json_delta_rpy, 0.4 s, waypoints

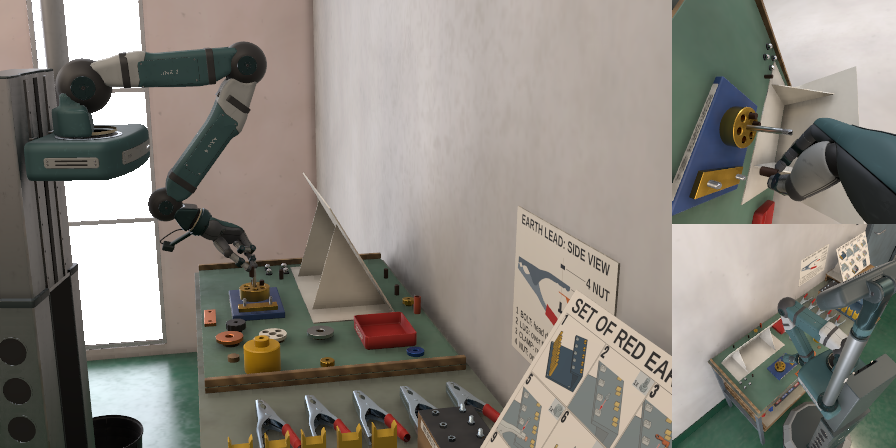R 382 77 128, 63 -34 -70, 51 86 4, 1, tips 15 35 125, 16 57 126, 6 45 63. Base. Camera 670 -1696 685, -5 97 -25, 100 5 -1

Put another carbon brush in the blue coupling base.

{"arm": {"position": {"x": -25.5, "y": 61.1, "z": -30.6}, "rotation": {"roll": 0.5, "pitch": -0.1, "yaw": 11.4}, "grip": 0.00, "thumb": {"thumb_x": 1.1, "thumb_y": 8.5, "thumb_z": -2.3}, "index": {"index_x": 0.9, "index_y": -6.7, "index_z": -2.3}, "middle": {"middle_x": 0.0, "middle_y": 0.0, "middle_z": -0.1}}}
